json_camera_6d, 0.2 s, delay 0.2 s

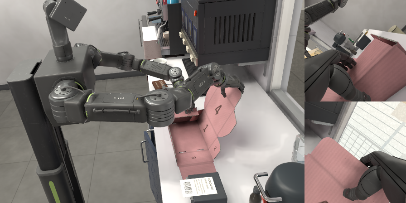R 333 -39 1223, 22 66 72, 90 -42 11, 42, tips 13 11 105, 17 65 105, 3 68 105, -10 68 102, -23 70 92. L 162 45 1391, 27 96 7, -5 -5 100, 71, tips 12 2 104, 18 -81 105, 4 -81 106, -11 -82 102, -24 -82 89. Base. Camera 1725, -8 -85 -51
{"right": {"position": [0.333, -0.039, 1.223], "rotation": [-0.376, -0.621, 0.688, 0.901, -0.419, 0.114], "gripper": 0.042, "thumb": [0.013, 0.011, 0.105], "index": [0.017, 0.065, 0.105], "middle": [0.003, 0.068, 0.105], "ring": [-0.010, 0.068, 0.102], "little": [-0.023, 0.070, 0.092]}, "left": {"position": [0.162, 0.045, 1.391], "rotation": [-0.960, 0.276, -0.038, -0.054, -0.053, 0.997], "gripper": 0.071, "thumb": [0.012, 0.002, 0.104], "index": [0.018, -0.081, 0.105], "middle": [0.004, -0.081, 0.106], "ring": [-0.011, -0.082, 0.102], "little": [-0.024, -0.082, 0.089]}, "base": [0.000, 0.000, 0.000]}

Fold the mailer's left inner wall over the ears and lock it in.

{"right": {"position": [0.276, -0.061, 1.222], "rotation": [-0.427, -0.637, 0.642, 0.885, -0.439, 0.153], "gripper": 0.043, "thumb": [0.013, 0.011, 0.104], "index": [0.017, 0.068, 0.105], "middle": [0.003, 0.067, 0.105], "ring": [-0.010, 0.068, 0.102], "little": [-0.023, 0.070, 0.092]}, "left": {"position": [0.163, 0.045, 1.392], "rotation": [-0.960, 0.277, -0.039, -0.056, -0.055, 0.997], "gripper": 0.070, "thumb": [0.012, 0.003, 0.104], "index": [0.017, -0.079, 0.106], "middle": [0.004, -0.081, 0.106], "ring": [-0.011, -0.082, 0.102], "little": [-0.024, -0.082, 0.089]}, "base": [0.000, 0.000, 0.000]}
